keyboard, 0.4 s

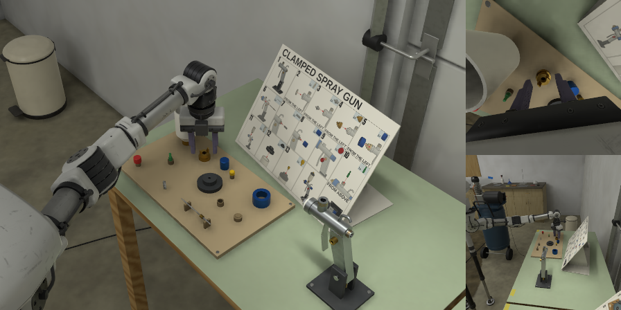R -81 996 1188, 1 100 0, 100 -1 -2, 46. Base. Camera 1030, 0 65 76, 100 1 0

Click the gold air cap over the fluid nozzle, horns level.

> f11 x40
